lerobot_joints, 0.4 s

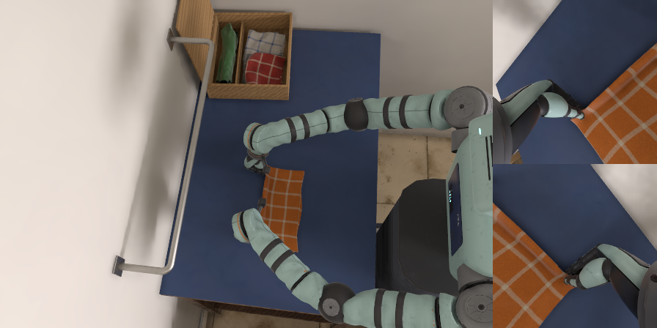R joints 57 23 -25 62 75 -112 63, 583 -174 20, -50 3 -86, 86 1 -50, 0, tips 13 32 105, 19 42 106, 4 42 105. L joints 74 16 -53 48 85 -97 72, 585 38 22, -50 -3 -87, -87 0 50, 0, tips 11 -35 106, 16 -45 106, 3 -44 106. Torso joints 226. Base. Camera 453 345 1364, 13 -37 -92, -99 -12 -9
{"right_j1.pos": 57.2, "right_j2.pos": 23.5, "right_j3.pos": -25.0, "right_j4.pos": 61.9, "right_j5.pos": 74.9, "right_j6.pos": -112.3, "right_j7.pos": 62.5, "right_grip.pos": 0, "right_thumb_x.pos": 12.8, "right_thumb_y.pos": 31.7, "right_thumb_z.pos": 105.0, "right_index_x.pos": 18.7, "right_index_y.pos": 42.2, "right_index_z.pos": 105.6, "right_middle_x.pos": 3.7, "right_middle_y.pos": 42.1, "right_middle_z.pos": 105.0, "left_j1.pos": 73.6, "left_j2.pos": 15.6, "left_j3.pos": -52.8, "left_j4.pos": 48.2, "left_j5.pos": 85.1, "left_j6.pos": -96.6, "left_j7.pos": 72.1, "left_grip.pos": 0, "left_thumb_x.pos": 11.2, "left_thumb_y.pos": -34.7, "left_thumb_z.pos": 105.6, "left_index_x.pos": 16.1, "left_index_y.pos": -45.2, "left_index_z.pos": 106.3, "left_middle_x.pos": 2.9, "left_middle_y.pos": -43.7, "left_middle_z.pos": 105.8, "t1.pos": 226.5, "forward.pos": 0.0, "left.pos": 0.0, "turn_left.pos": 0.0}

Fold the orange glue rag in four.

{"right_j1.pos": 57.5, "right_j2.pos": 23.3, "right_j3.pos": -25.2, "right_j4.pos": 61.2, "right_j5.pos": 74.4, "right_j6.pos": -111.4, "right_j7.pos": 61.9, "right_grip.pos": 0, "right_thumb_x.pos": 13.8, "right_thumb_y.pos": 47.7, "right_thumb_z.pos": 99.0, "right_index_x.pos": 16.8, "right_index_y.pos": 32.1, "right_index_z.pos": 101.4, "right_middle_x.pos": 3.6, "right_middle_y.pos": 38.6, "right_middle_z.pos": 103.2, "left_j1.pos": 74.0, "left_j2.pos": 15.1, "left_j3.pos": -52.8, "left_j4.pos": 46.8, "left_j5.pos": 84.9, "left_j6.pos": -96.1, "left_j7.pos": 71.2, "left_grip.pos": 0, "left_thumb_x.pos": 14.8, "left_thumb_y.pos": -56.1, "left_thumb_z.pos": 98.8, "left_index_x.pos": 16.2, "left_index_y.pos": -31.0, "left_index_z.pos": 101.3, "left_middle_x.pos": 3.5, "left_middle_y.pos": -37.9, "left_middle_z.pos": 102.8, "t1.pos": 226.5, "forward.pos": 0.0, "left.pos": 0.2, "turn_left.pos": 0.0}
